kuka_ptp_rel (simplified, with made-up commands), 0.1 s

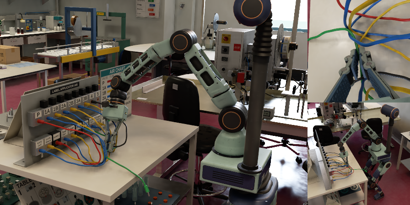R joints -8 32 -4 100 38 58 59, 506 174 67, -9 48 -87, 98 19 0, 5. Torso joints 318. Base. Camera -333 1477 678, 42 -87 -26, -89 -44 3

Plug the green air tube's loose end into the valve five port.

GRIP(0.0)
